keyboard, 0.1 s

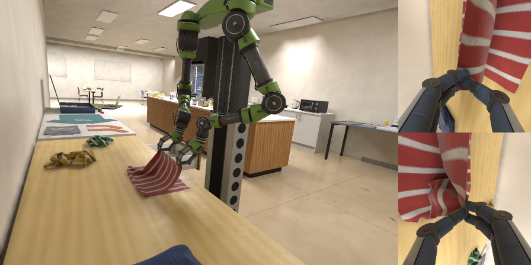R -199 379 1239, -70 61 -37, -48 -78 -39, 0, tips 0 -4 143, 12 8 146, -12 6 145. L -70 379 1028, -67 62 -42, 52 79 34, 0, tips 0 1 143, 12 -1 145, -12 -6 148. Base. Camera 1309, 2 21 98, 100 -7 0

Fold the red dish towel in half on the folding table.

R> a2 w4 k1 l1 thumb 0 -1 1 index 0 1 0
